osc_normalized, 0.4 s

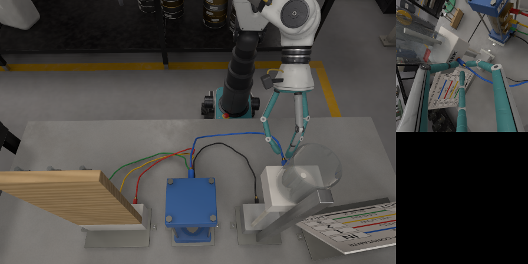R 706 7 1184, 67 4 -74, -74 -5 -67, 21, tips 0 -16 199, 15 9 199, -15 9 200. Base. Camera 981 -195 1738, -50 -2 -87, -4 100 0

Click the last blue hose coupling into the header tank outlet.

[-0.320, -0.018, 0.270, 0.000, 0.000, 0.000, 0.77, 0.000, 0.000, 0.000, 0.000, 0.000, 0.000, 0.000, 0.000, 0.000, 0.000, 0.000, 0.000]
